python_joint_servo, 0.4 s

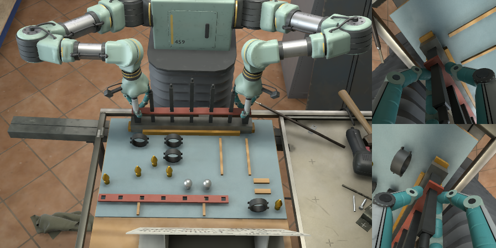R joints 103 47 -93 140 -112 100 60, 332 -168 124, 2 8 -100, -100 -2 -2, 16, tips 0 -28 147, 10 8 143, -2 7 145. L joints 116 48 -108 143 -106 87 67, 321 178 125, 3 -8 -100, 100 3 2, 16, tips 0 28 147, 9 -8 143, -2 -7 145. Torso joints 386. Base. Camera 1276 20 1186, -64 -2 -77, -4 100 0
right.servo_j([1.796, 0.829, -1.629, 2.448, -1.955, 1.739, 1.056])
right.gripper.move(0.016)
right.move_thumb(0.000, -0.028, 0.147)
right.move_index(0.010, 0.008, 0.143)
right.move_middle(-0.002, 0.007, 0.145)
left.servo_j([2.017, 0.842, -1.890, 2.488, -1.844, 1.514, 1.174])
left.gripper.move(0.016)
left.move_thumb(0.000, 0.028, 0.147)
left.move_index(0.009, -0.008, 0.143)
left.move_middle(-0.002, -0.007, 0.145)
torso.move(0.386)
base.move(0.000, 0.000, 0.000)

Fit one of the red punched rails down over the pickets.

right.servo_j([1.795, 0.829, -1.630, 2.444, -1.957, 1.738, 1.052])
right.gripper.move(0.017)
right.move_thumb(0.000, -0.030, 0.147)
right.move_index(0.011, 0.009, 0.143)
right.move_middle(-0.003, 0.008, 0.145)
left.servo_j([2.016, 0.842, -1.891, 2.484, -1.845, 1.514, 1.169])
left.gripper.move(0.017)
left.move_thumb(0.000, 0.030, 0.147)
left.move_index(0.010, -0.009, 0.143)
left.move_middle(-0.003, -0.008, 0.145)
